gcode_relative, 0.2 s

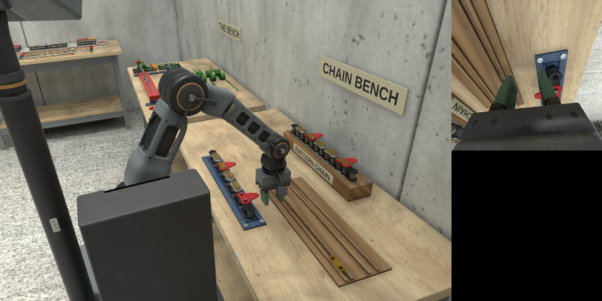R 100 -412 98, 1 0 -100, 6 100 0, 42. Base. Camera -707 47 770, 82 -31 -47, -38 -93 -4

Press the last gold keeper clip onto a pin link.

G91 G1 X-44.0 Y-12.7 Z-0.6
